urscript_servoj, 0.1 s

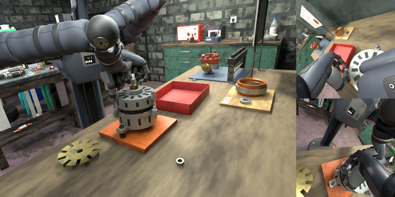R joints 95 29 -90 76 131 -99 -96, 496 -108 143, 0 1 -100, -84 54 0, 0, tips 16 35 106, 18 56 109, 6 45 63, -10 42 56, -22 41 51. L joints 119 0 -111 96 104 -103 157, 458 13 144, 0 0 -100, -32 -95 0, 0, tips 17 -36 106, 19 -57 108, 7 -45 63, -10 -42 56, -22 -42 51. Torso joints 609. Camera 1002 -344 345, -75 55 -37, 62 78 -9
servoj([1.6586, 0.5045, -1.5640, 1.3251, 2.2821, -1.7253, -1.6751]) # right
rq_move(255) # right
set_thumb([0.016, 0.035, 0.106]) # right
set_index([0.018, 0.056, 0.109]) # right
set_middle([0.006, 0.045, 0.063]) # right
set_ring([-0.010, 0.042, 0.056]) # right
set_little([-0.022, 0.041, 0.051]) # right
servoj([2.0684, 0.0065, -1.9381, 1.6676, 1.8089, -1.7973, 2.7394]) # left
rq_move(255) # left
set_thumb([0.017, -0.036, 0.106]) # left
set_index([0.019, -0.057, 0.108]) # left
set_middle([0.007, -0.045, 0.063]) # left
set_ring([-0.010, -0.042, 0.056]) # left
set_little([-0.022, -0.042, 0.051]) # left
set_torso([0.609])

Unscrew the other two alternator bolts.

servoj([1.6567, 0.5835, -1.5558, 1.4141, 2.2715, -1.5880, -1.4773]) # right
rq_move(247) # right
set_thumb([0.017, 0.033, 0.106]) # right
set_index([0.018, 0.060, 0.109]) # right
set_little([-0.021, 0.041, 0.052]) # right
servoj([2.0819, 0.0439, -1.9242, 1.7652, 1.6979, -1.7394, 2.5886]) # left
rq_move(246) # left
set_thumb([0.017, -0.033, 0.106]) # left
set_index([0.018, -0.059, 0.108]) # left
set_middle([0.007, -0.044, 0.063]) # left
set_ring([-0.010, -0.043, 0.056]) # left
set_little([-0.021, -0.042, 0.051]) # left
